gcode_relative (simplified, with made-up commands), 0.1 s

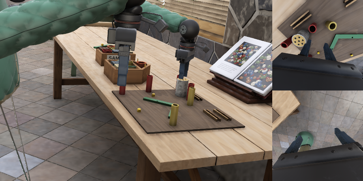R 639 -541 1076, 0 0 -100, 0 -100 0, 110. L 893 157 910, 0 1 -100, -42 -91 0, 44. Camera 662 -1408 1310, 2 95 -30, 100 1 9

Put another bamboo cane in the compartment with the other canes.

T2 G91 G1 X10.3 Y-13.9 Z-0.2
